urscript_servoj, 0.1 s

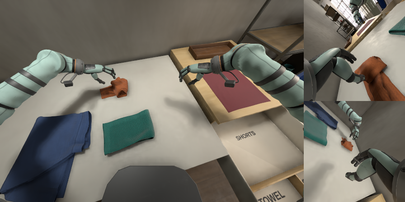R joints 58 67 -31 107 121 -66 -11, 537 -156 892, 9 25 -96, 31 91 26, 30, tips 12 18 104, 18 61 105, 3 61 105. L joints 56 68 -34 91 134 -64 -35, 585 222 854, 12 -30 -94, -34 88 -33, 50, tips 13 -8 104, 18 -71 105, 4 -70 105. Torso joints 140. Base. Head 0 42. Camera 213 0 1233, 54 0 -84, 0 -100 0
servoj([1.0144, 1.1618, -0.5431, 1.8689, 2.1075, -1.1587, -0.2005]) # right
rq_move(160) # right
set_thumb([0.012, 0.018, 0.104]) # right
set_index([0.018, 0.061, 0.105]) # right
set_middle([0.003, 0.061, 0.105]) # right
servoj([0.9724, 1.1814, -0.5895, 1.5813, 2.3350, -1.1123, -0.6134]) # left
rq_move(97) # left
set_thumb([0.013, -0.008, 0.104]) # left
set_index([0.018, -0.071, 0.105]) # left
set_middle([0.004, -0.070, 0.105]) # left
set_torso([0.140])
set_base([0.000, 0.000, 0.0000])
set_head([-0.0010, 0.7317])

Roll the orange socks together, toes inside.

rq_move(161) # right
servoj([1.0694, 1.1937, -0.6620, 1.5767, 2.2985, -1.1886, -0.5111]) # left
rq_move(96) # left
set_thumb([0.013, -0.007, 0.104]) # left
set_middle([0.003, -0.071, 0.105]) # left
set_base([0.000, 0.000, -0.0003])
